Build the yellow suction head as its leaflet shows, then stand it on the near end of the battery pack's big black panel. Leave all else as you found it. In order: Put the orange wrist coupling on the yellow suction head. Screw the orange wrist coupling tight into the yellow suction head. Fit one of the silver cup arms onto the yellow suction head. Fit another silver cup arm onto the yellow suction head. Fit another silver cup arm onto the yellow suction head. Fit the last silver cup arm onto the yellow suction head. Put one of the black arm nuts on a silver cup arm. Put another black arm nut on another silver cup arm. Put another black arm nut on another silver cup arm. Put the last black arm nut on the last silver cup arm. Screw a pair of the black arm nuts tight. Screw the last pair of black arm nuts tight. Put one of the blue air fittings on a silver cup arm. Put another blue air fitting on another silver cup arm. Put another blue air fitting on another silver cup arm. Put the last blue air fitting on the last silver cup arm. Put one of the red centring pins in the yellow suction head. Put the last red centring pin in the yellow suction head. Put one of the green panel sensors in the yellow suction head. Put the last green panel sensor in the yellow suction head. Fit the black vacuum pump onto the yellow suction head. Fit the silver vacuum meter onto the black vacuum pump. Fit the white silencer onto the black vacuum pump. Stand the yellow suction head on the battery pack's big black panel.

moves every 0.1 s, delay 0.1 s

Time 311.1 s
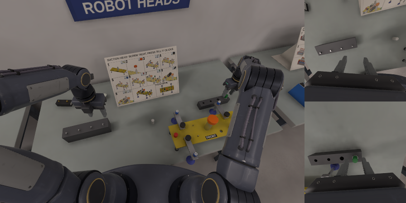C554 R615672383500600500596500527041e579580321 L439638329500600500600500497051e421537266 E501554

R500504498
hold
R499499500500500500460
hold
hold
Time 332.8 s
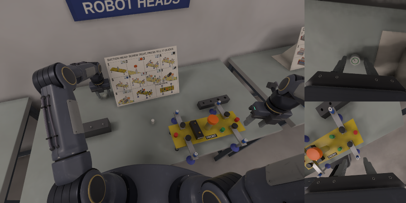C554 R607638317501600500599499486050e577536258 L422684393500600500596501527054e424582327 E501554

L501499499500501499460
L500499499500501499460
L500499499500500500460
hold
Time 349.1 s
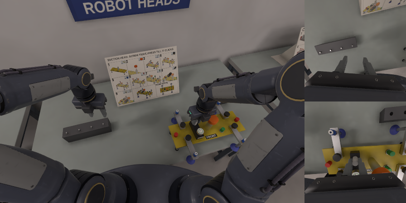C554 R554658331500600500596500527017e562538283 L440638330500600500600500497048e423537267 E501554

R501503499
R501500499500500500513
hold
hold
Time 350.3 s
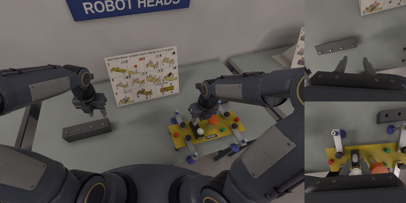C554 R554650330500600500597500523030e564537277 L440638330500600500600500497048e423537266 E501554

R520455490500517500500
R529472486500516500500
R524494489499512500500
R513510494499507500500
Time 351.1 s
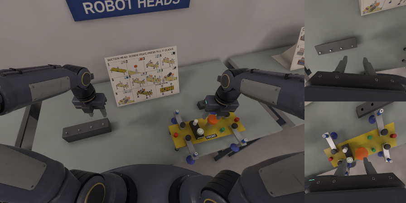C554 R565638326500600500600500497051e573535261 L440638330500600500600500497048e423537266 E501554

hold
B496497502
B489491506
B481483511
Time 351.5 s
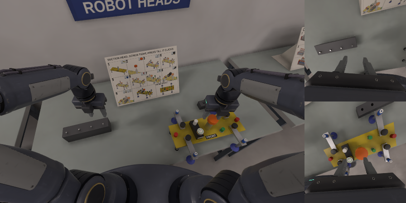C554 R565638325500600500600500497051e574535260 L440638329500600499600500497048e423537265 E502554

L502498496501501500500 B473477515
B466471518
L501499499 B460466521
B455461524
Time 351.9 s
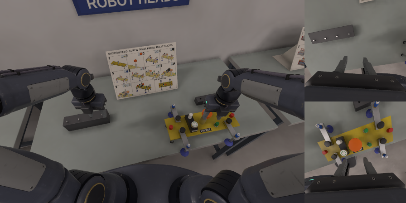C554 R565638325500600500600500497051e572535262 L440638329500600500600500496048e421537268 E501554

B452459527
B449456529
B448455529
B448455528
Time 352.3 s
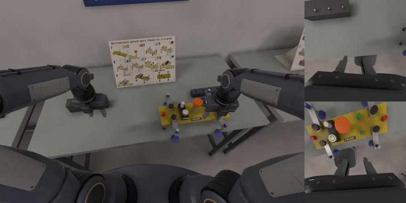C554 R565638326500600500600500497051e573535261 L440638330500600500600500496048e423537266 E501554

B450456528
B452457527
B455460525
B459465521
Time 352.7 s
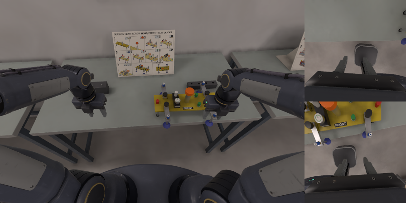C554 R565638326500600500600500497051e571535263 L440638330500600500600500496048e421537269 E501554

B466472518
B473478515
B481484511
B489490506
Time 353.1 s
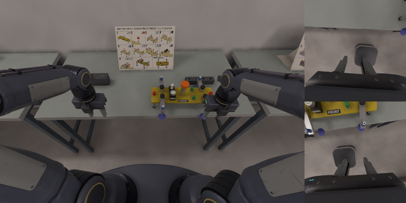C554 R564638326500600500600500497051e572535262 L440638330500600500600500496048e422537267 E501554

hold
hold
hold
hold
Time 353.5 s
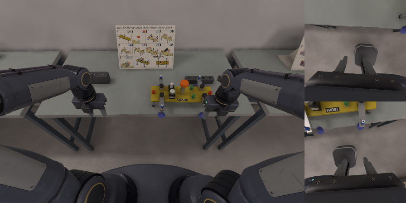C554 R565638326500600500600500497051e573535261 L440638330500600500600500496048e423537266 E501554

hold
hold
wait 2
R499500501501500500500
R497502504502499500500
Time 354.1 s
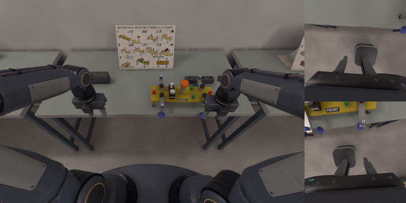C554 R565638326500600500600500497051e573535261 L440638330500600500600500496048e423537266 E501554

R495505508504498501500
R493507512506498502500
R490508516508498502500
R488510521510497502500
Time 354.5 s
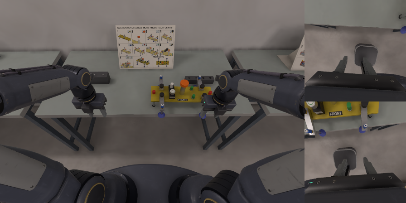C554 R563640329499600505600501499051e572535264 L440638330500600500600500496048e423537266 E501554

R486511523511496502500
R485512525512496503500
R483513528514496503500
R482512530516496504500
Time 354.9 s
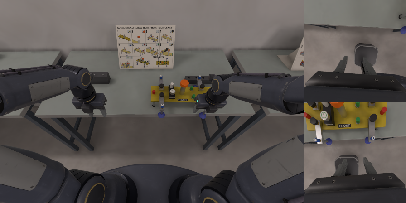C554 R556646341494597523600505505051e568536272 L440638330500600500600500496048e423537266 E501554

R482511530517496504500
R481511530517496504500
R481510530518497503500
R483508528519498503500
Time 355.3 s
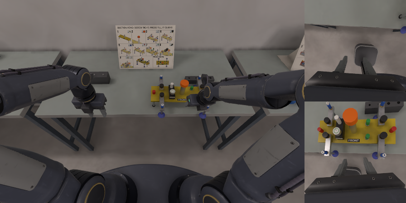C554 R548651355488589545599508512051e565539282 L440638330500600500600500496048e423537266 E501554

R484506526519498504500
R486504524519499504500
R488502522520500503500e498514527
R491500518519502502500e500515526
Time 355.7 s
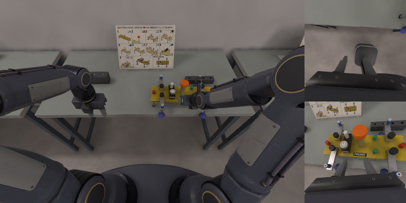C554 R542654365483575564598508516051e565542290 L440638330500600500600500496048e423537266 E501554

R495499515519503502500e501516526
R498497512518503501500e501517524
R500496508517504501500e502517523
R502494506516505500500e503517521
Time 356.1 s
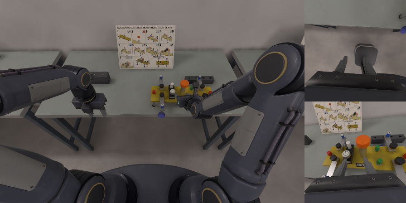C554 R540654372484555582599506515051e565549300 L440638329500600500600500496048e423537266 E501554

R504494503515505500500e503518520
R506493501514506500500e503517518
R507493499513506499500e503516516
R507494497511506499500e503515514
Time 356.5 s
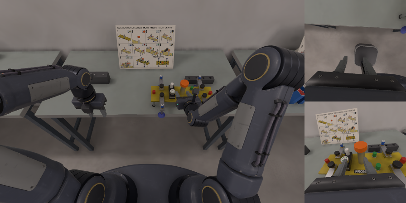C554 R542651374492534594600503507051e566557310 L440638329500600500600500496048e423537265 E501554

R507494496509505499500e503514512
R507494496508505499500e503512511
R506495496507504499500e502510509
R505496496505503499500e501508507
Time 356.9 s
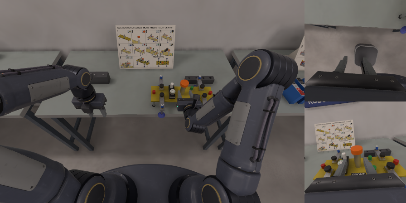C554 R544649373500521598600501500051e568562314 L440638330500600500600500496048e423537266 E501554

R503497497504502499500e501505505
hold
R501500499
hold
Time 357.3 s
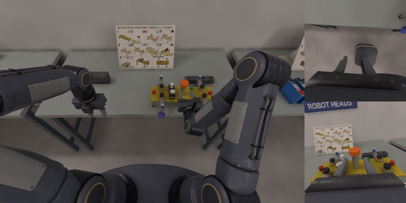C554 R546648372503517598600500497051e568564315 L440638329500600500600500496048e423537266 E501554

hold
R500504512
R500509525
R500512537
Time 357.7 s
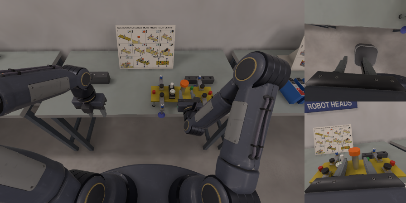C554 R546649376503517599600500497051e568566317 L440638330500600500600500496048e423537266 E501554

R500511542
R500508536
R501505525
R501502511
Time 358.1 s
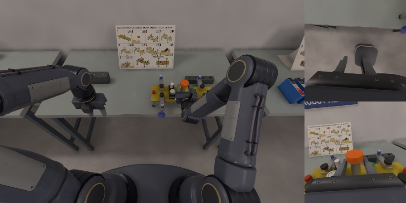C554 R546654390503517599600500497051e567570320 L440638329500600500600500496048e423537265 E501554

R500499503
hold
R500499499500499501460
R500499499500499501460
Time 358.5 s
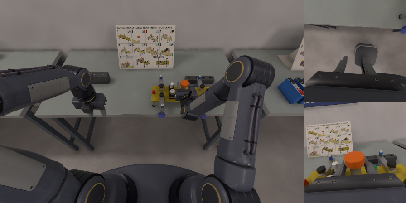C554 R546654393502517599600500498051e567571321 L440638329500600500600500496048e423537265 E501554

R501499499500500500460
R500499499
hold
R500499499500500500460
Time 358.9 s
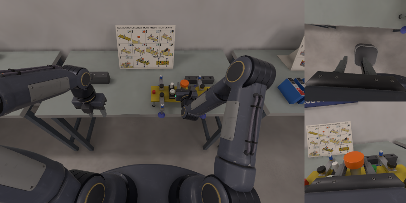C554 R546654393502517598600500498033e567570320 L440638329500600500600500496048e423537265 E501554

hold
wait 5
R500494499
R500488499
R500480499
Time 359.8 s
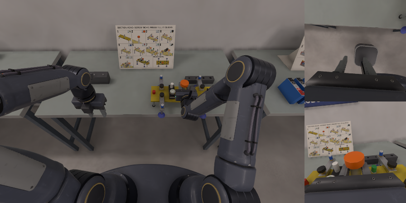C554 R546654393502518598600500498030e567570319 L440638329500600500600500496048e422537265 E501554

R500471499
R499460499
R499450497
R499445496
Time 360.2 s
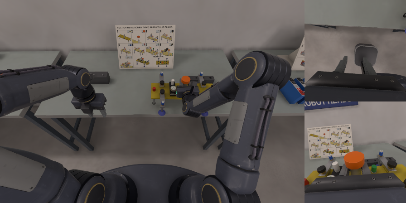C554 R546644393502519598600500498030e567563314 L440638329500600500600500496048e422537264 E501554

R499445494
R500450492
R500448490
R500451487
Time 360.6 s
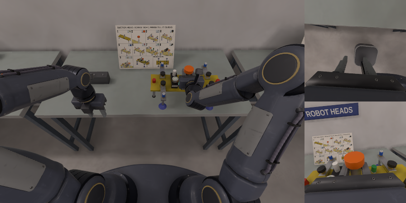C554 R546623390502519598600500498030e569547295 L440638329500600500600500496048e422537264 E501554

R500450485
R500453483
R500454483
R500464485
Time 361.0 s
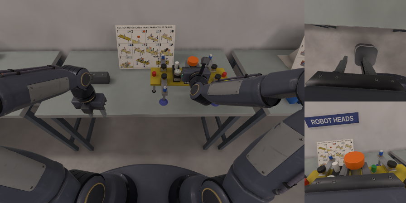C554 R546607384502519598600500498030e571540281 L440638329500600500600500496048e422537265 E501554

R500473489
R500483494
hold
hold
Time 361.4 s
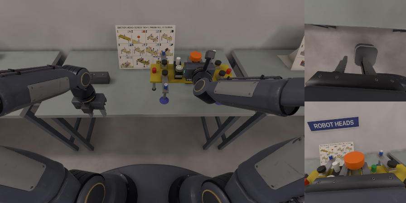C554 R545600381502518598600500498030e573537271 L440638329500600500600500496048e422537265 E501554

hold
E500498
E498488
E495473
E493466
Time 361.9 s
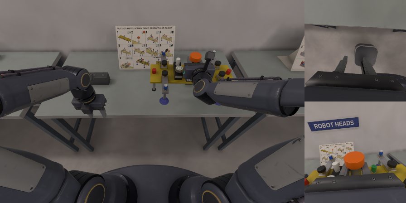C553 R545600381502518598600500498030e573538271 L439638329500600500600500497048e422537264 E501552

hold
hold
hold
hold
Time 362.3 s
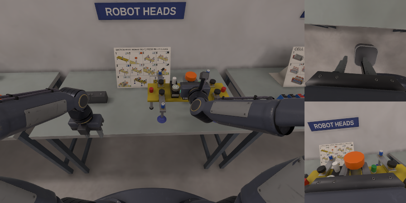C547 R542602380500518598600500500030e572540272 L437640326500600500600500499048e421539262 E500546

hold
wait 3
B500501502
B500502506
B500504510
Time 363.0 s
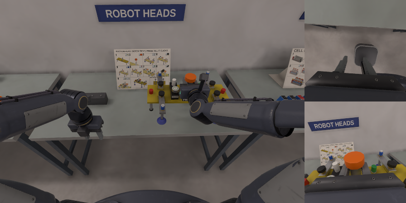C547 R542602380500518598600500500030e572540271 L437640326500600500600500499048e421539262 E500546

B500506513
B500508517
R499494498 B500509520
B499511524
